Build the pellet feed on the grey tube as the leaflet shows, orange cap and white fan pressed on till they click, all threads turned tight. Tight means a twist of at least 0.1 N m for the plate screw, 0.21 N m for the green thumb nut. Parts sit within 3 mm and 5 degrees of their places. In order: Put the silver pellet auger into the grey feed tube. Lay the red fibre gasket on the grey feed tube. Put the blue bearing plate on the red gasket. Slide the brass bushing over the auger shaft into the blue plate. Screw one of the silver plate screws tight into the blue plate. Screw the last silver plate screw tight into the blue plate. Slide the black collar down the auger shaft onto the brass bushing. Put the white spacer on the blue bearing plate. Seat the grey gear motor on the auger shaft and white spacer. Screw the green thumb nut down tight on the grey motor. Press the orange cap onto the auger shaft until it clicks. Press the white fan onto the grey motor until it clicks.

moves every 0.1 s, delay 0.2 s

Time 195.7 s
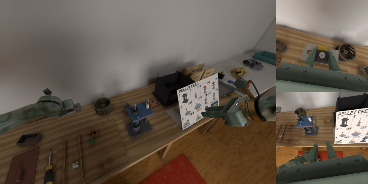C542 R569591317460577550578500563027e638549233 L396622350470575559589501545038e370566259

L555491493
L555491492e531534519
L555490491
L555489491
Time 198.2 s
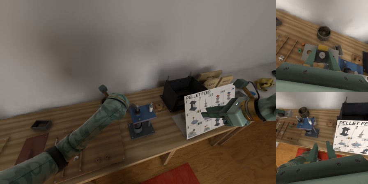C542 R569591317460577550578500563027e638549234 L464608339470574560589500545038e427606277

B518451572
B516455565
B514461557
B511468546
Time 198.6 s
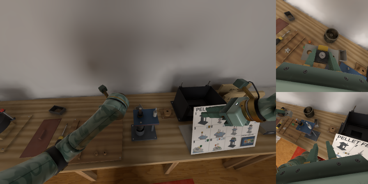C542 R569591317460577550578500563027e637549233 L464609339469574560589501545038e427606277

B508476534
B504486520
hold
hold
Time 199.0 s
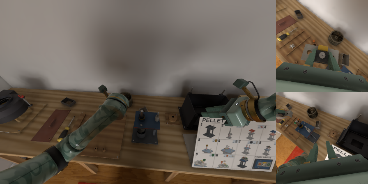C542 R569591317460577550578500563027e637549233 L464609339469574560589501545038e426606276

hold
hold
hold
L503491499501501500500e514507493
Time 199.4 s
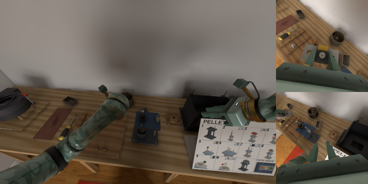C542 R569591317460577550578500563027e638549234 L464609339470574560589500545038e427606277

L504484498501502500500e529512487
L514477497500506500500e541511487
L527473496501510500500e547506491
L540476495501512500500e546501495
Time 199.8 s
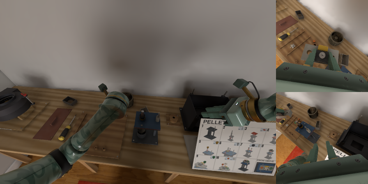C542 R569591317460577550578500563027e638549233 L465606339471574560590500544038e433608274

L549482494501514500500e542497497
L553486494501515500500e536495498
L553489494501515500500e527493502
L554492493500515500500
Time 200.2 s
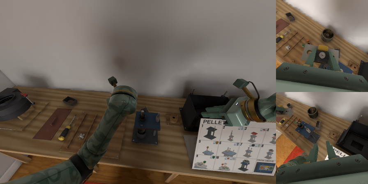C542 R569591317460577550578500563027e638549234 L480597338481574564596501528038e452609272

L554495493500516499500
L549499493501515499500
L541504494501513500500
L526508496500510500500
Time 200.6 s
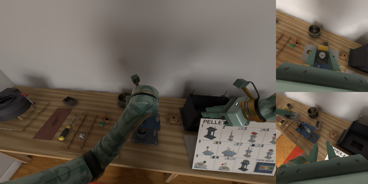C542 R569591317460577550578500563027e638549234 L503595336496574567600501506038e461606274

L512510497500506499500
L503506498500503499500
hold
hold
